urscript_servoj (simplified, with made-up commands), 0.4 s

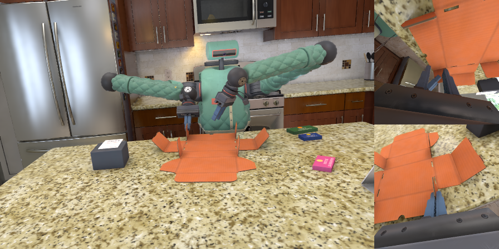R joints 115 53 -110 135 52 -75 90, 690 -181 971, 73 -1 -69, -1 -100 0, 2. L joints 118 32 -110 104 -47 58 -60, 719 -37 1023, -12 -49 -87, 90 -43 11, 30. Torso joints 516. Base. Camera 1951 -4 1307, -96 -14 -24, -12 99 -8
right: servoj([2.0012, 0.9237, -1.9220, 2.3581, 0.9145, -1.3135, 1.5736])
right: rq_move(251)
left: servoj([2.0607, 0.5629, -1.9268, 1.8103, -0.8146, 1.0091, -1.0461])
left: rq_move(186)
set_torso([0.516])
set_base([0.000, 0.000, 0.0000])

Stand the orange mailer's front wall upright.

right: servoj([2.0051, 0.8290, -1.8455, 2.0222, 1.6269, -1.3993, 1.1807])
right: rq_move(254)
left: servoj([2.0611, 0.5442, -1.9425, 1.8076, -0.7904, 0.9030, -0.8885])
set_base([0.000, 0.000, -0.0007])
